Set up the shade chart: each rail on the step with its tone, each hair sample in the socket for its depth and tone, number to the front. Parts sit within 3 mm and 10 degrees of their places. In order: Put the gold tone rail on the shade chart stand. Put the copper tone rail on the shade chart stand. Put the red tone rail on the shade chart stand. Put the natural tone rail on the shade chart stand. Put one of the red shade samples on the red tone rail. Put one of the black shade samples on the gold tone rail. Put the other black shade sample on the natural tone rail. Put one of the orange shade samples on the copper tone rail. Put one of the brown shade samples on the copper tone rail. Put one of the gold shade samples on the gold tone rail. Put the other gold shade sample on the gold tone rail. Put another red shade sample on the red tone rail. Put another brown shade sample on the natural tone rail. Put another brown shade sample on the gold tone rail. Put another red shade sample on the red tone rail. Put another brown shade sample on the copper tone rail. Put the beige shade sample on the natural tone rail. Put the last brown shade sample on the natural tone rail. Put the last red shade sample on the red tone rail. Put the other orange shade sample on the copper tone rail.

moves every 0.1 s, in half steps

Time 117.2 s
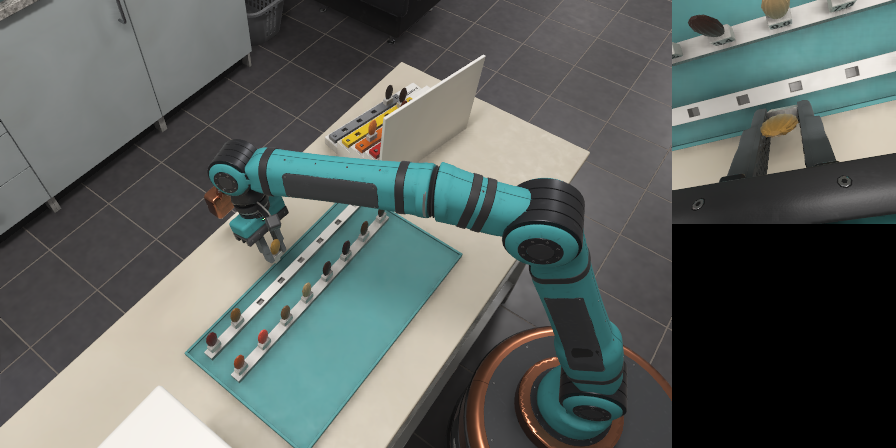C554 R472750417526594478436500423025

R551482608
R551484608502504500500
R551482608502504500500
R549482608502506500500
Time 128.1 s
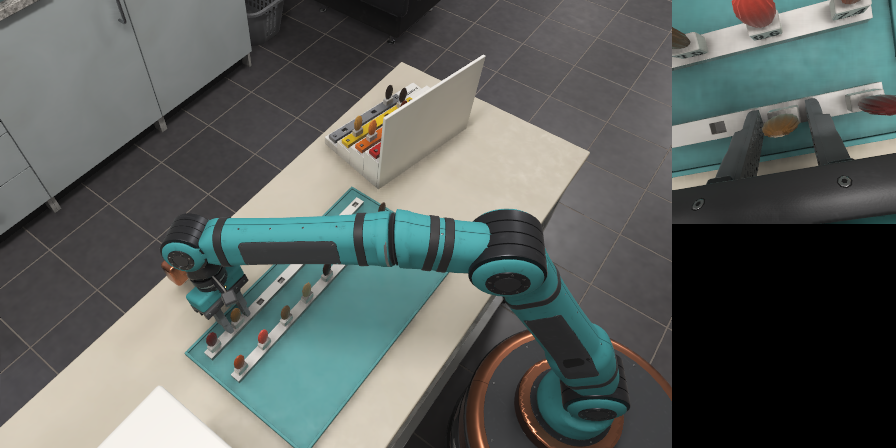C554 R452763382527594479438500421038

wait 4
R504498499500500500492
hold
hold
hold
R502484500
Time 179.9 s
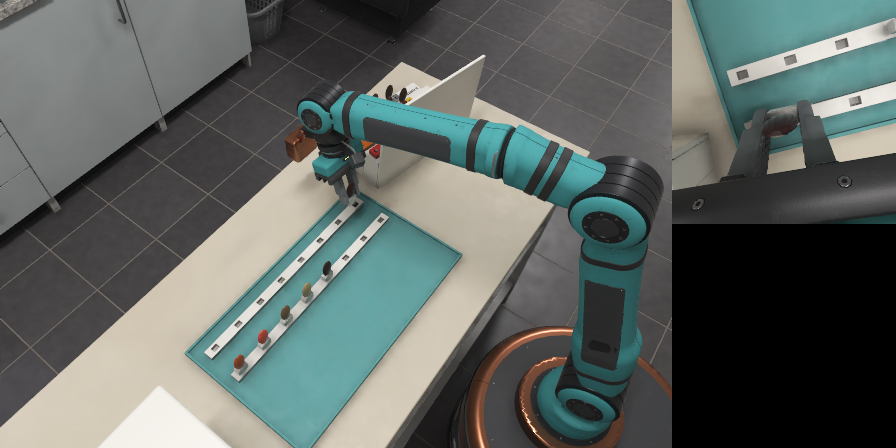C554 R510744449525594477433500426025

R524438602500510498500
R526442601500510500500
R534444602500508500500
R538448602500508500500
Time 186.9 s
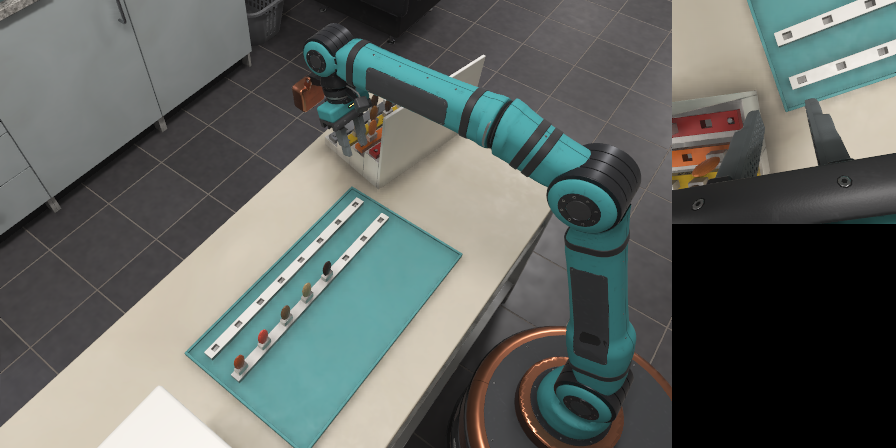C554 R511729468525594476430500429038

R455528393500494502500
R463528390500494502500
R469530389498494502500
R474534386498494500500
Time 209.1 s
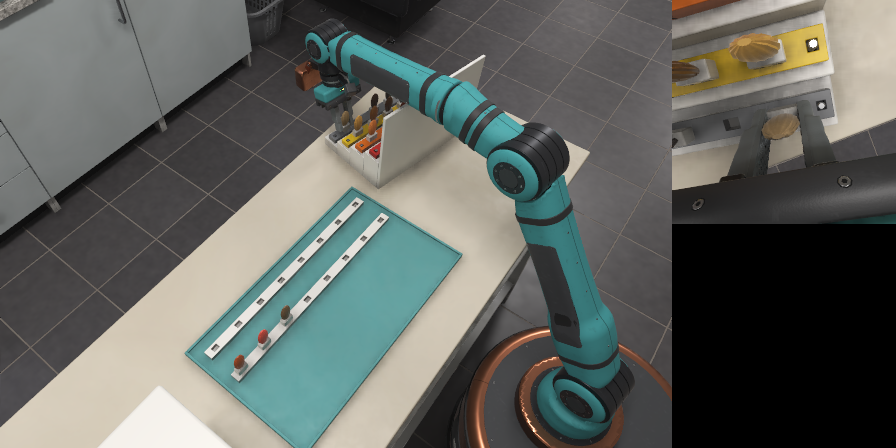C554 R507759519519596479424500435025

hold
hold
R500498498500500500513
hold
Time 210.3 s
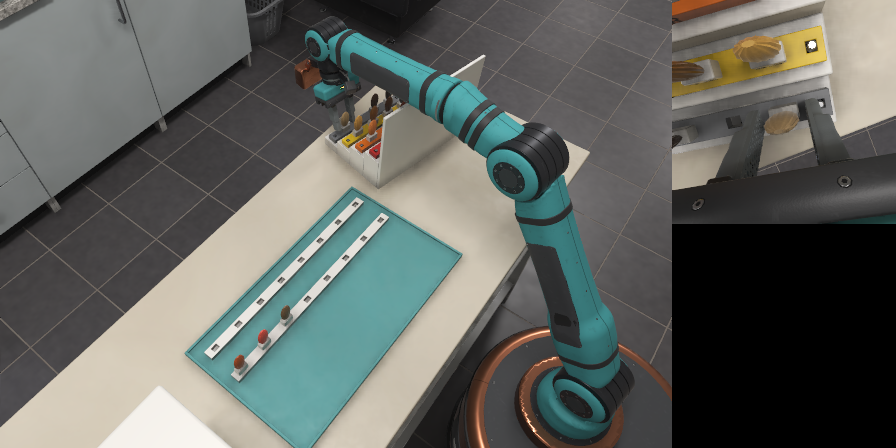C554 R507755519519596479424500435038

R501406496
R498396484
R493396465500498500500
R485412435
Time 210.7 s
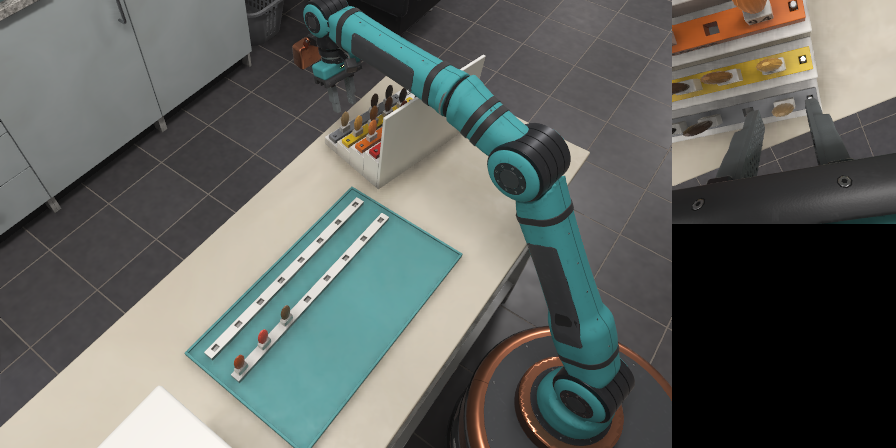C554 R507737516519596479425500434038

R480436410498496498500
R477464392498496498500
R474484384498494498500
R476498382
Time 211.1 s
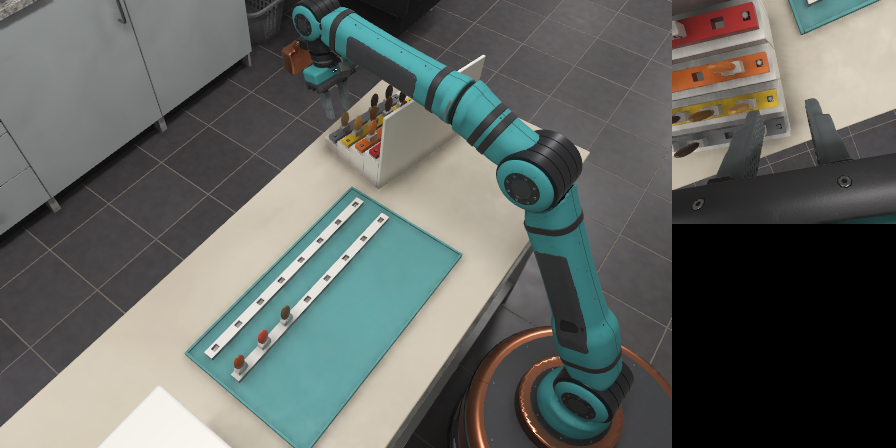C554 R503729498520596479427500432038

R474508384498496500500
R474514384498496500500
R474516384498496500500
R474516384500496500500
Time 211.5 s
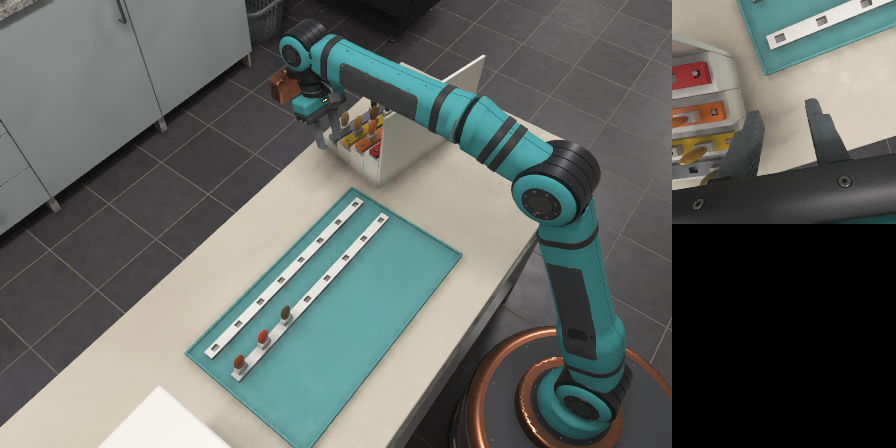C554 R498731476521595479429500430038

R476516384500496500500
R476516384498494500500
R476518384
R474518384498496498500
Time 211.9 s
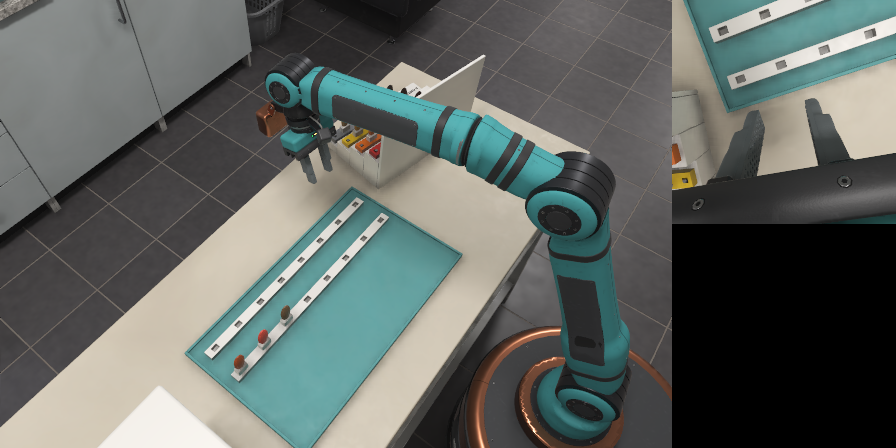C554 R493735454522595479431500428038

R474516384498496498500
R474516386498496498500
R476516386498496500500
R476516386498496500500
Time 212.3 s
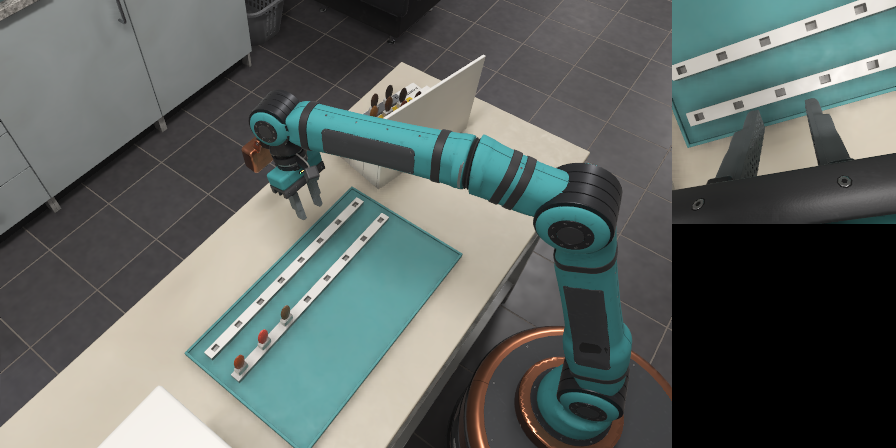C554 R488739433524595479433501426038

R476516384498496500500
R474518386498496500500
R474518386498496500500
R474518386498496500500
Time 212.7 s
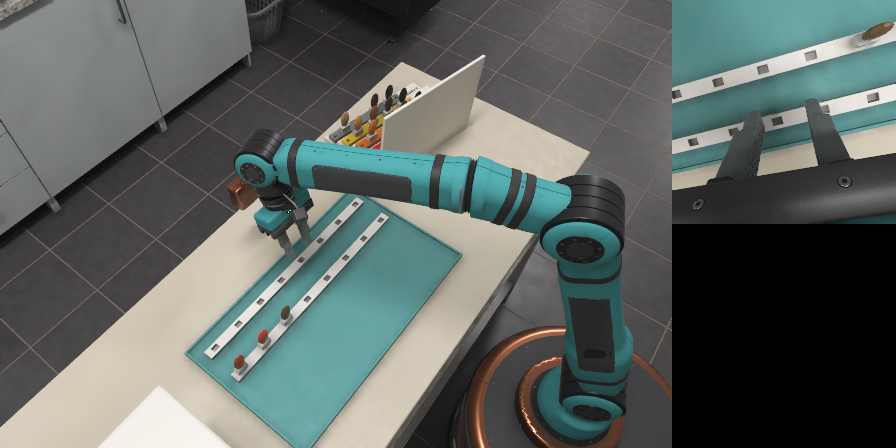C554 R483743411525594479435501424038

R476516386498494500500
R477514392
R480514402498496500500
R483510424
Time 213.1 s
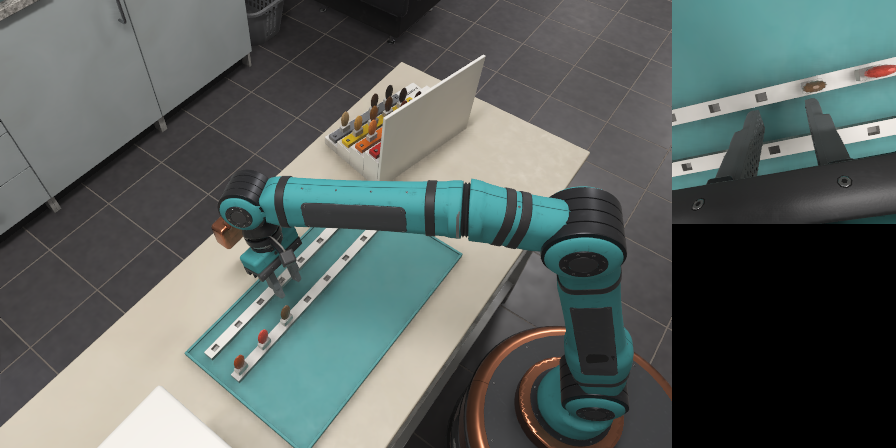C554 R478746391526594479438500422038

R490506445
R496502472
R500500488500500500500
hold
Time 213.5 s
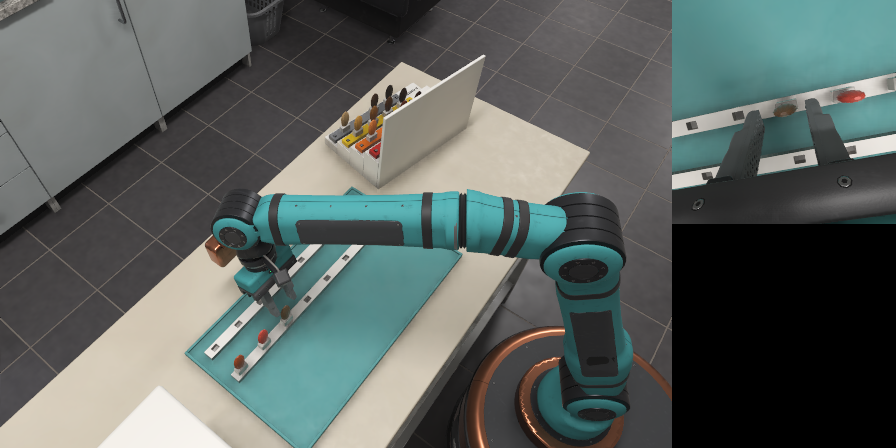C554 R477747383526594479438500422038

hold
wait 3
R504496501
R505496503
hold
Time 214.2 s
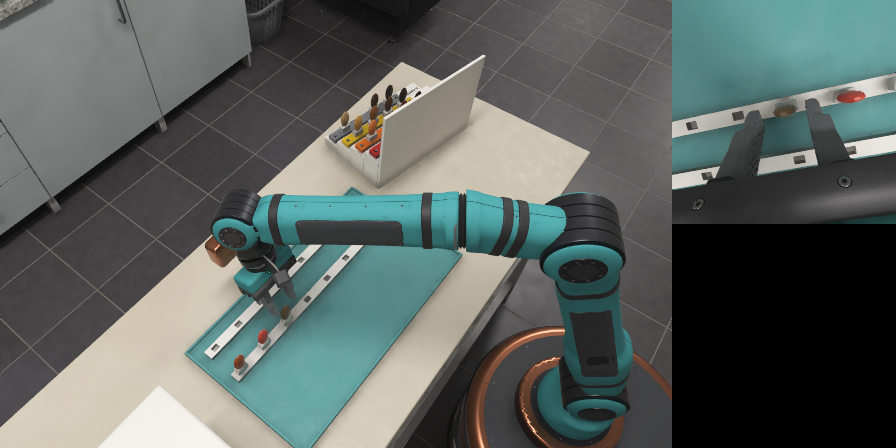C554 R477747384527594479438500421038

hold
hold
R504522499
R504546499
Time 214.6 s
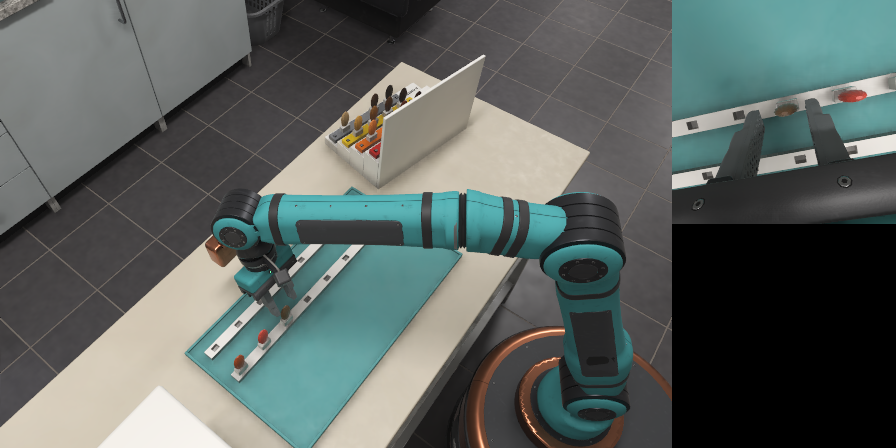C554 R477748384527594479438500421038

R504564499
R502564500
R502552500
R502538500
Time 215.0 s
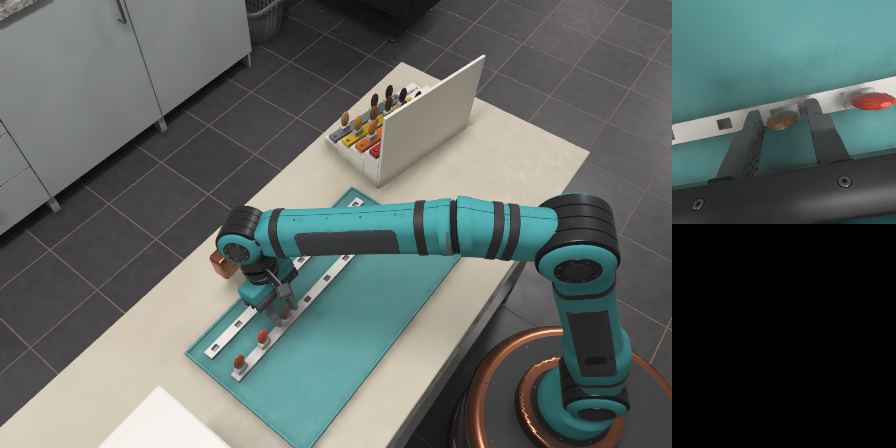C554 R477761384527594479438500422038

R504520499
hold
hold
hold
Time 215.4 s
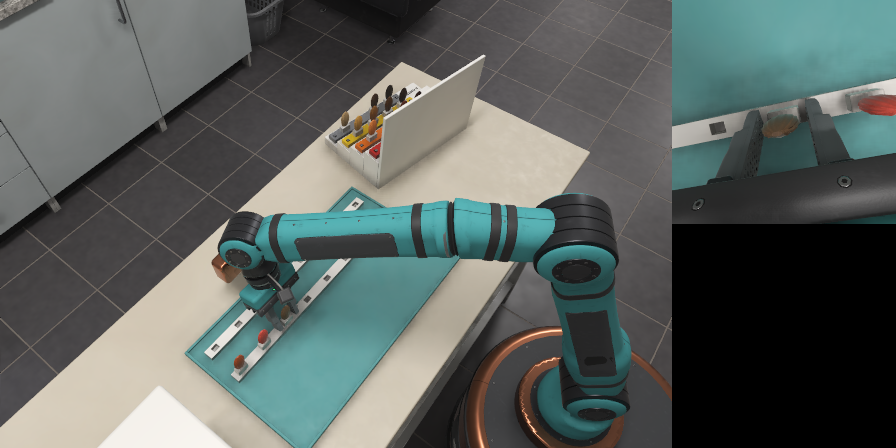C554 R477764384527594479438500421038

R502496500500500500481
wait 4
R502496500500500500492
hold
hold
hold
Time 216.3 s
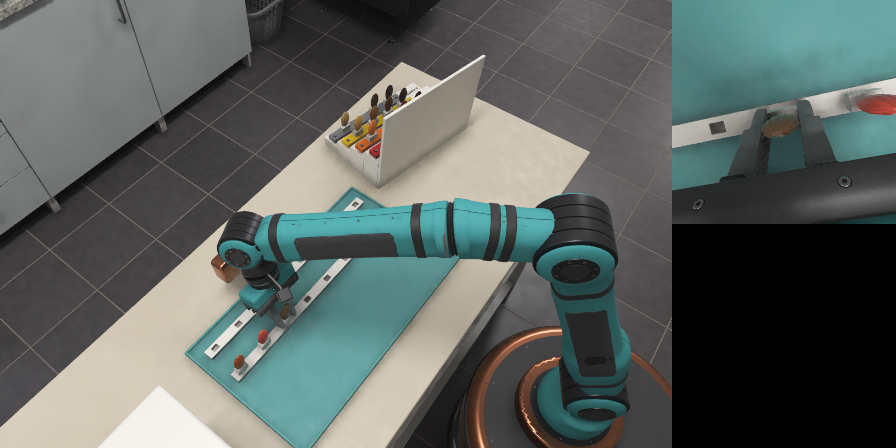C554 R477763384527594479438500421025

R502484500
R502472502
R504462501
R505460505
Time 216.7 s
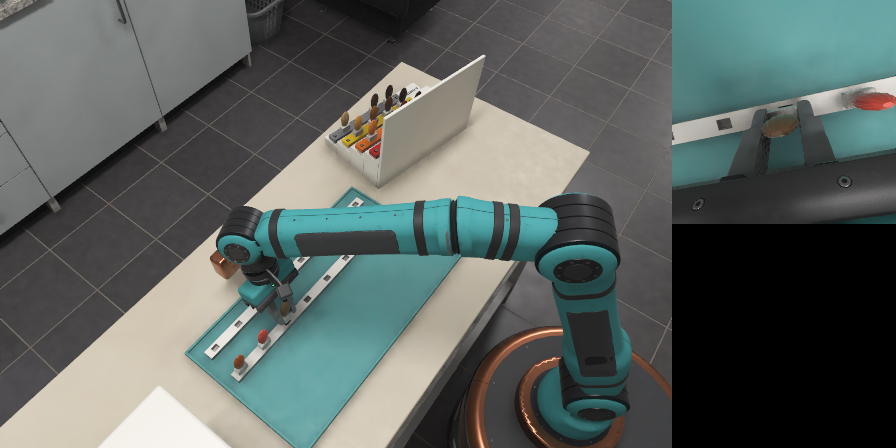C554 R477759384527594479438500422025

R509456525
R517456548
R525456577498502500500
R532456599500504500500
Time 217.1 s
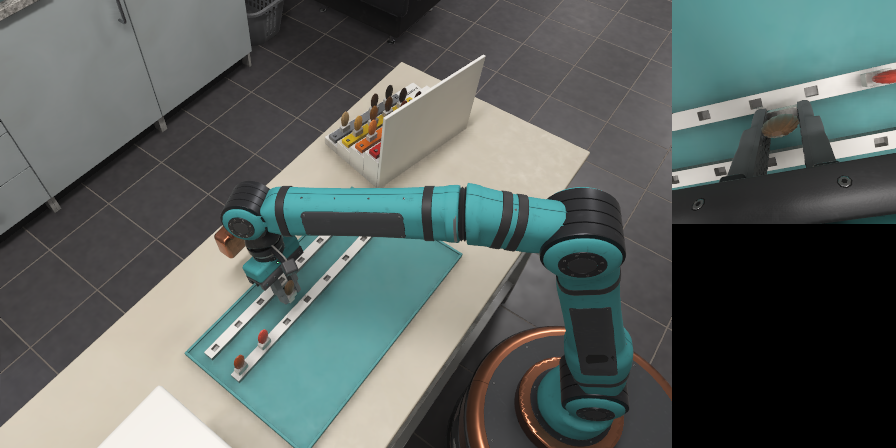C554 R480751394526594478437500422025

R535460610500504500500
R536464612500504500500
R536468614500504500500
R536468616502504500500
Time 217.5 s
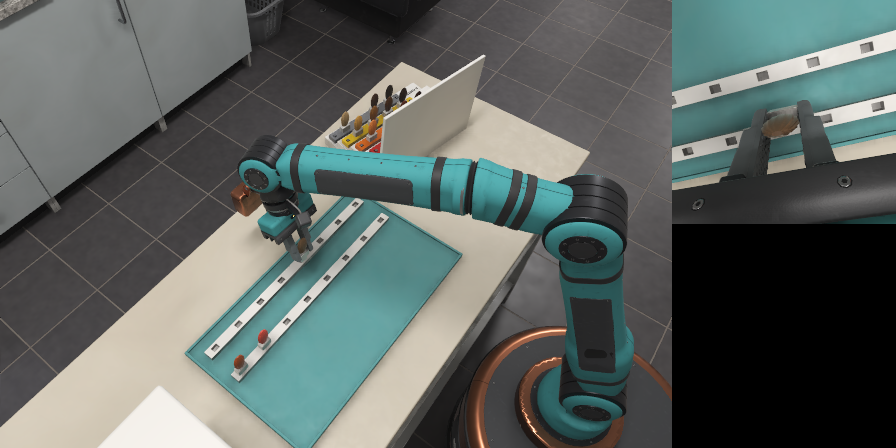C554 R485746413526594477435499424025

R538468616502504500500
R538470616502504500500
R536470616500504500500
R536470616500504500500
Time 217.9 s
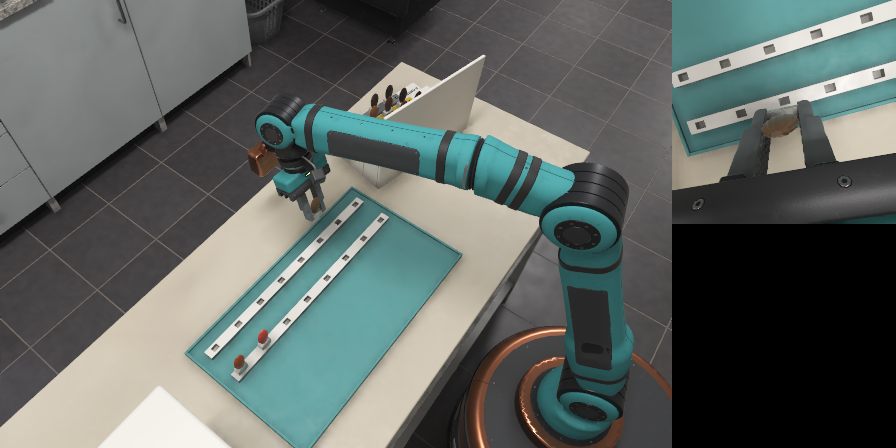C554 R491740434525594477433499426025

R536470614502504500500
R536470614502504500500
R538470614502504500500
R538470616500504500500
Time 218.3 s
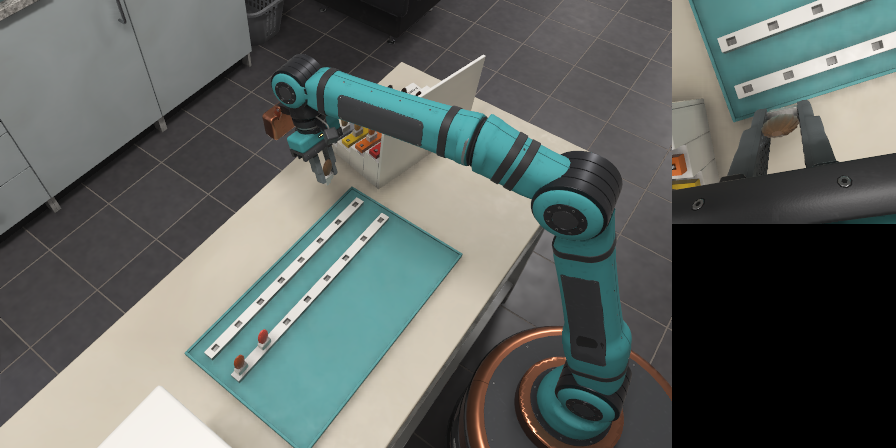C554 R498734459524594476431500428025

R538470616500504498500
R536472616500504498500
R536470614500504500500
R536470614502504500500
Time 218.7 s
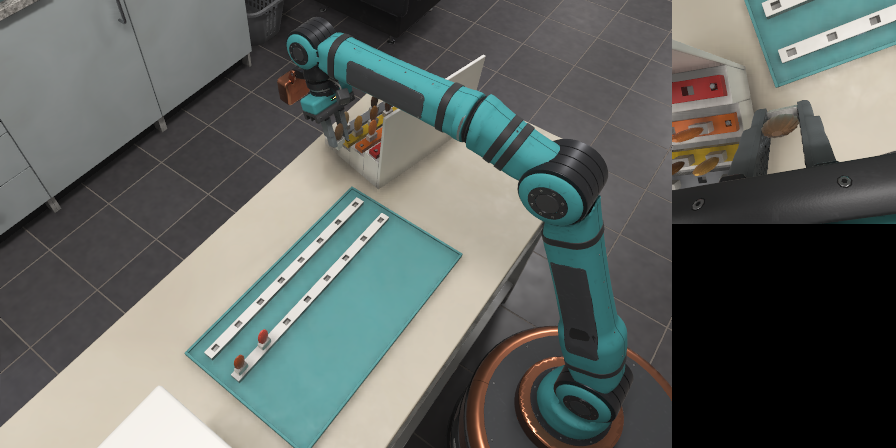C554 R503730478524594475429499430025

R538470614502504500500
R536474616502504500500
R536480616500504500500
R536492616500504500500
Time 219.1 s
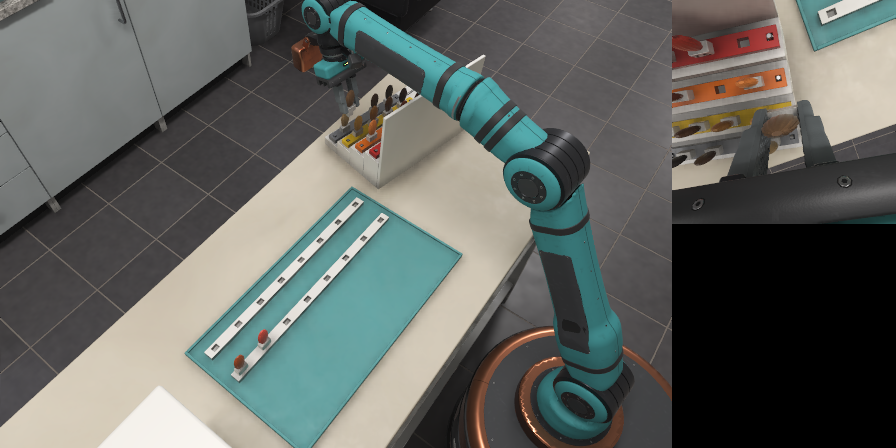C554 R510725500523594475427500432025

R536512612500504500500
R535536606500504498500
R528564589
R522586570502502500500
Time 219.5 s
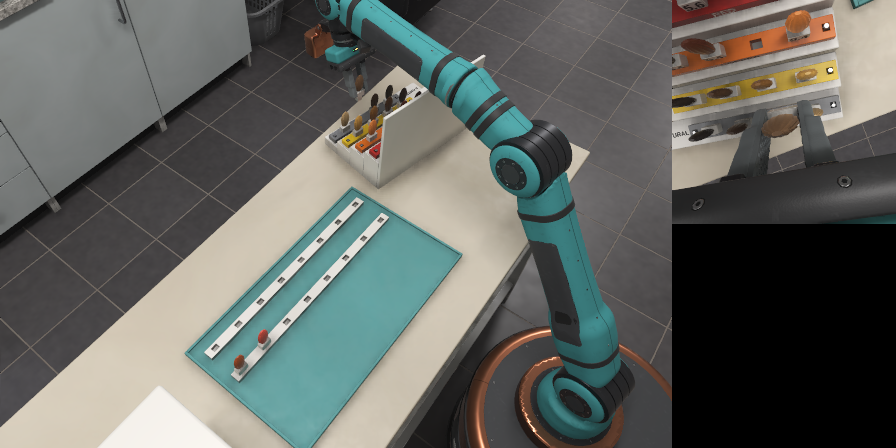C554 R516734522523594474425500434025

R514598544
R510598527
R506580511
R503556504
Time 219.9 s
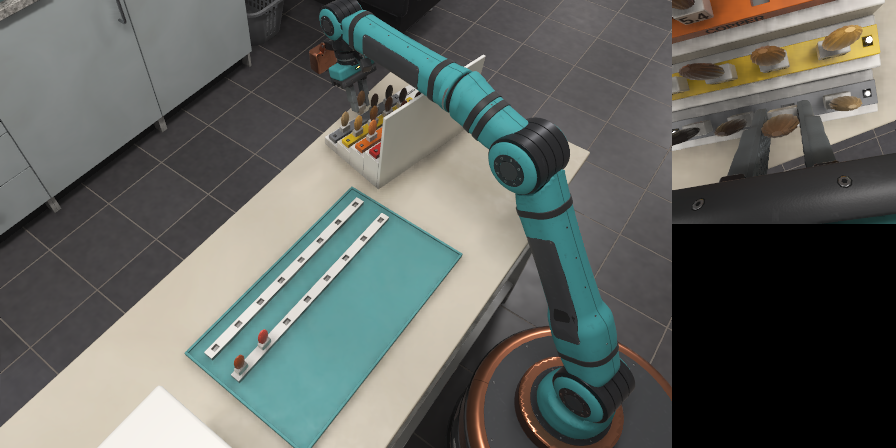C554 R518749527522594474425500434025

R502528500
hold
hold
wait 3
R499498496
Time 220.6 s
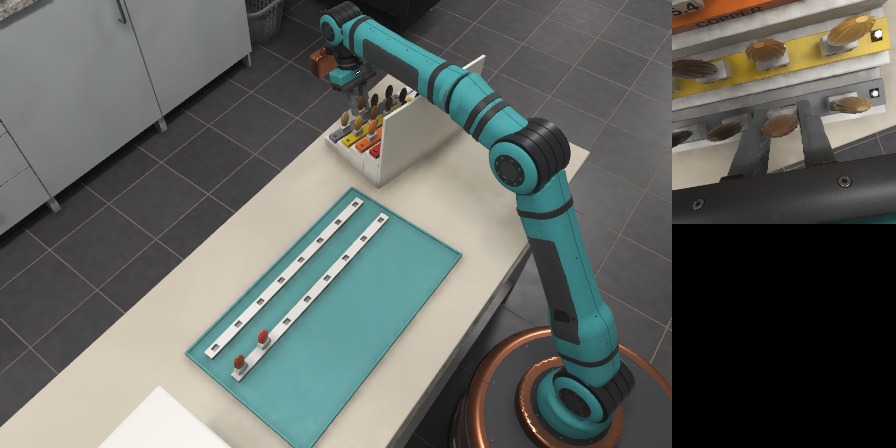C554 R518753527522594475425500434025

hold
R499498496
hold
R500496498
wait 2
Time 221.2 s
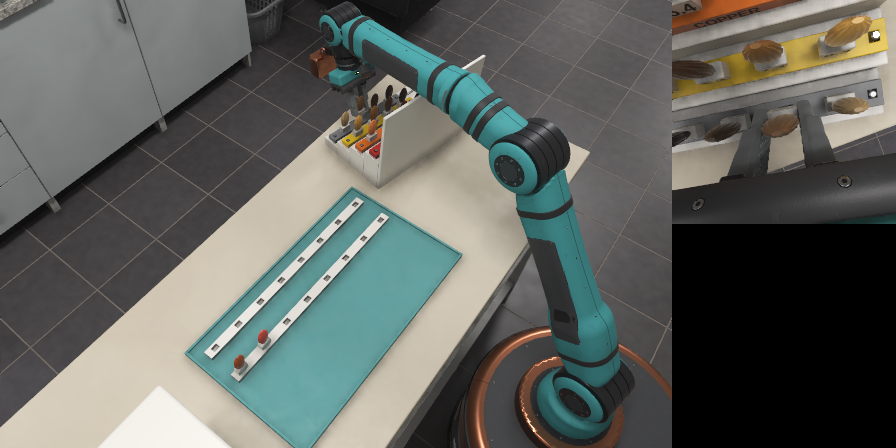C554 R517753527522594475425500434025

R500500498
R500502498
R500506498
R502508498
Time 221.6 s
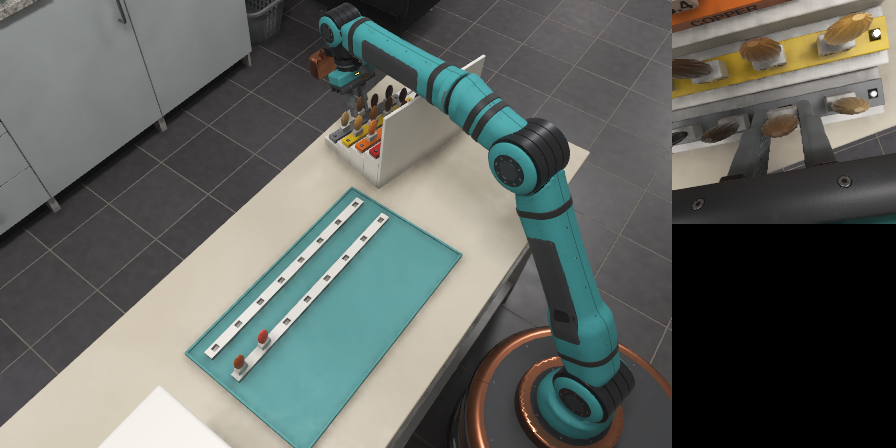C554 R517754527522594475425500434025

R502510498
R502510498
R500510500
R500510500
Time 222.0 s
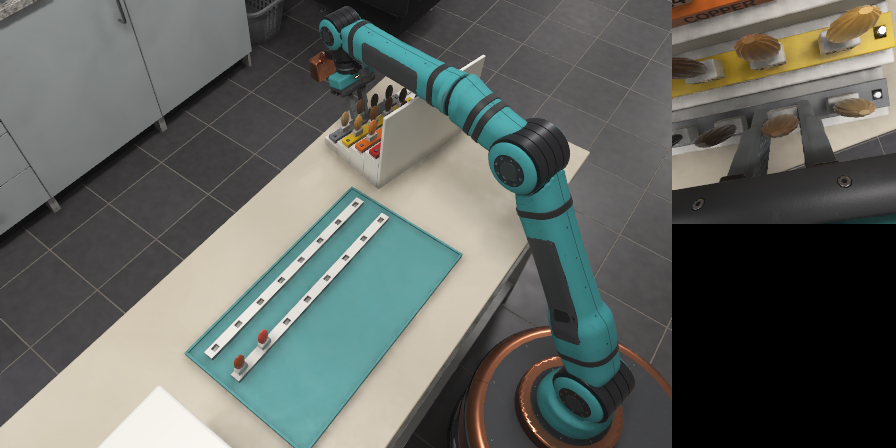C554 R517756527522594475425500434025

R502512498
R502510498
hold
hold
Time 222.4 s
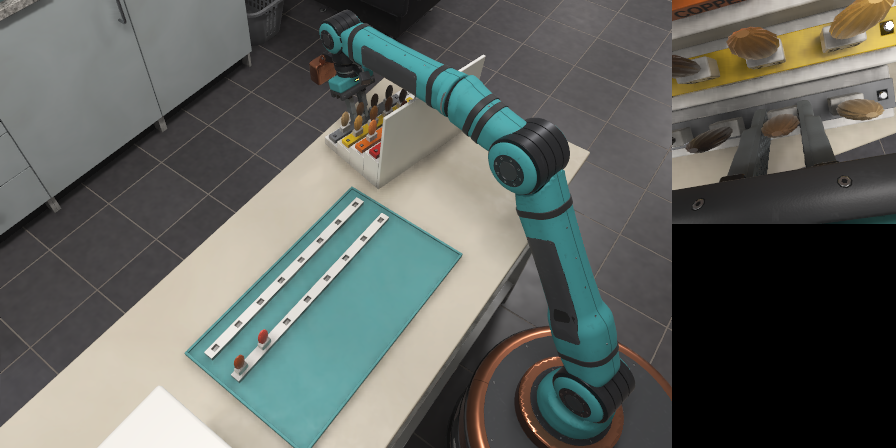C554 R517759527522594475425500434025

hold
hold
R502498498500500500513
hold
hold
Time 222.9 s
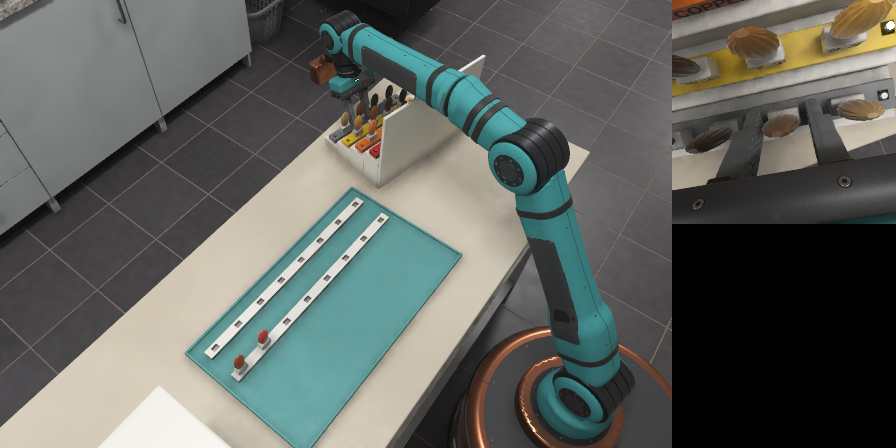C554 R517759527522594475425500434038

hold
hold
hold
hold
hold
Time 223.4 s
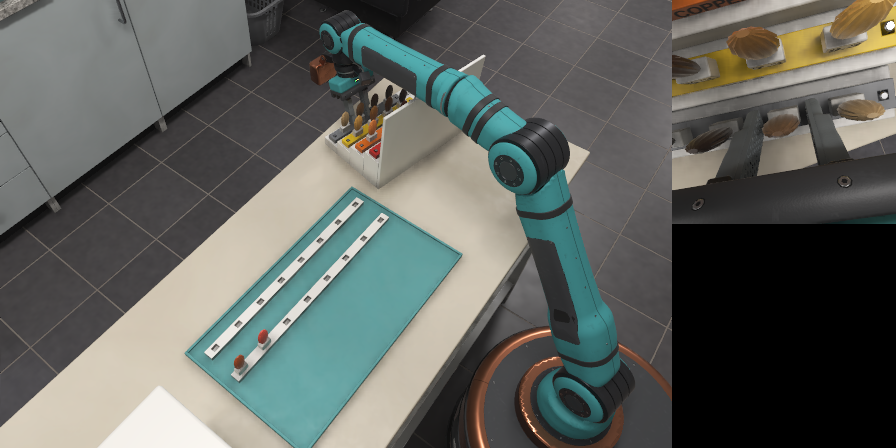C554 R517759527522594475425500434038

R500472498
R500446498
R500418498
R499404496
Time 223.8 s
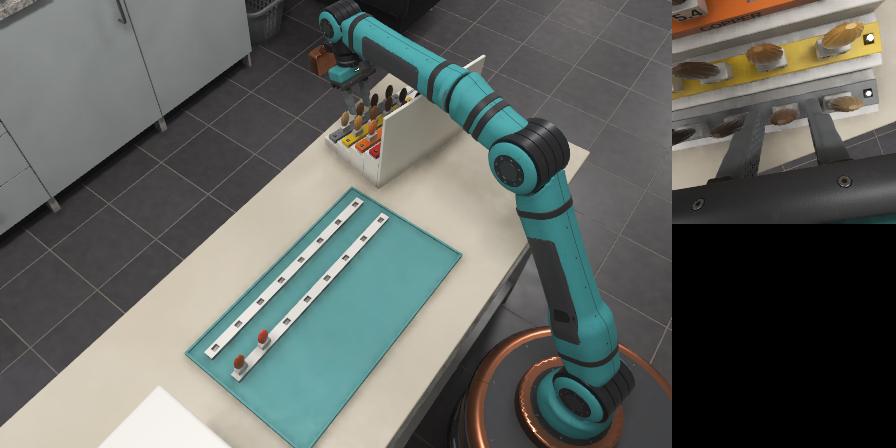C554 R517749527522594475425500434038

R496396482
R489394463
R481410434500498500500
R471434409
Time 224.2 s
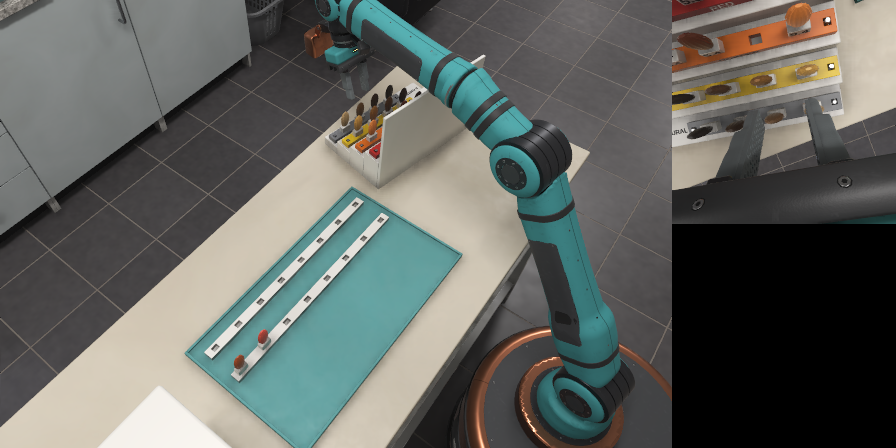C554 R515731519522594475425500433038

R465464392500496500500
R462482386500496500500
R462498384498496500500
R462506384498496500500
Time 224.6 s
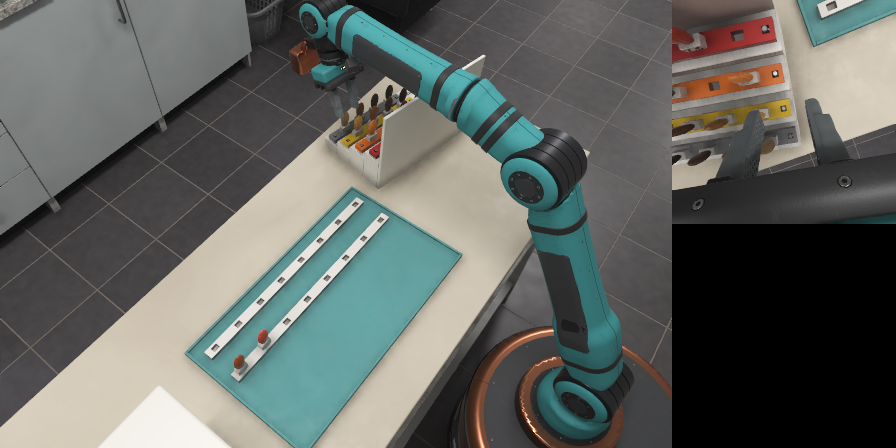C554 R508728498523594475427500432038

R464512384
R464514384500496500500
R464514384
R462514384500496500500
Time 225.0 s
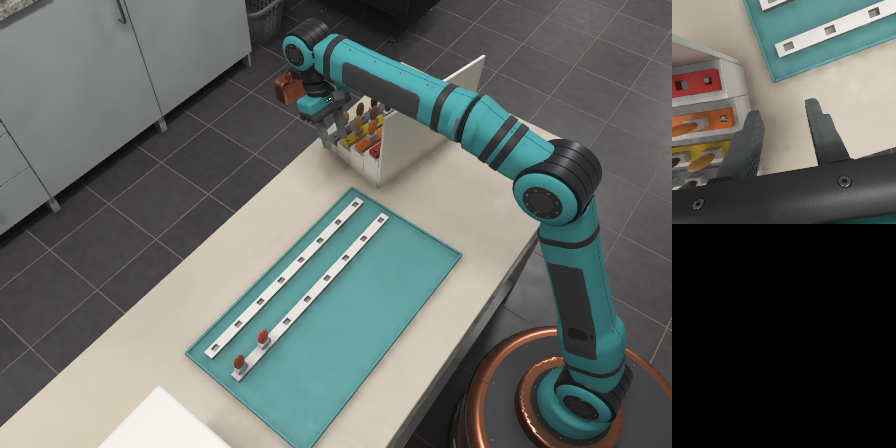C554 R501731479524594476429500430038

R462514386
R462514386500496500500
R464512386498496502500
R464514384498496502500
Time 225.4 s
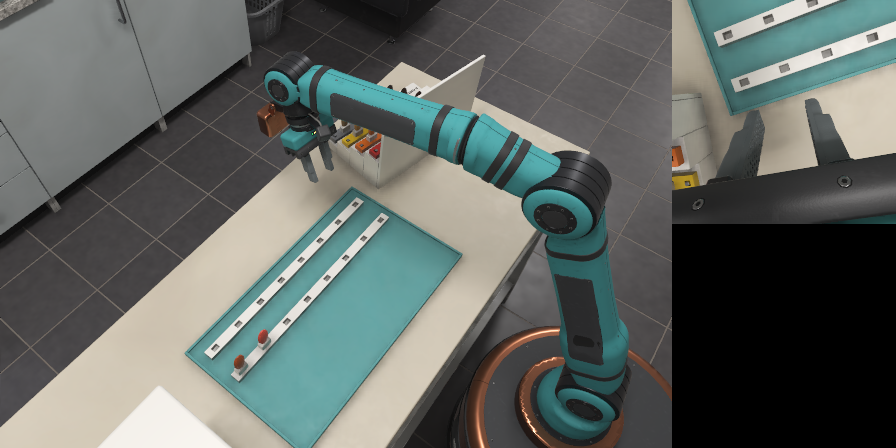C554 R493735455525594477431500428038

R464514386
R464514386500496500500
R464514386
R464514386500496500500
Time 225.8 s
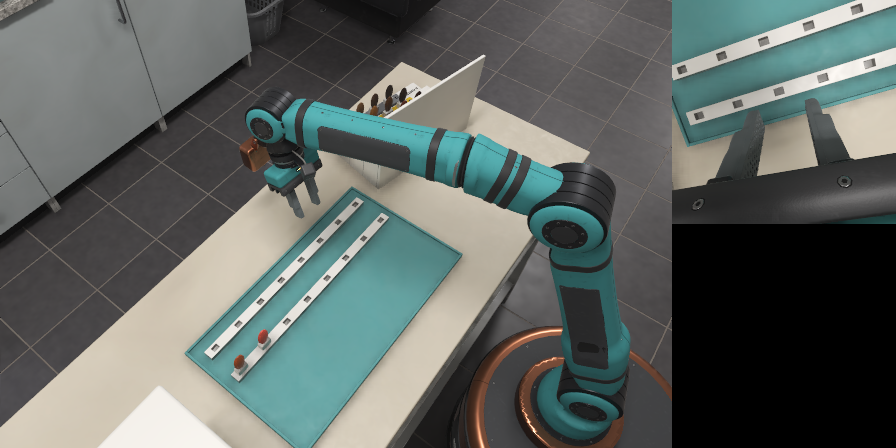C554 R486738433526594477432501426038

R464514386498496502500
R464514386498496502500
R464514386498496500500
R464512386
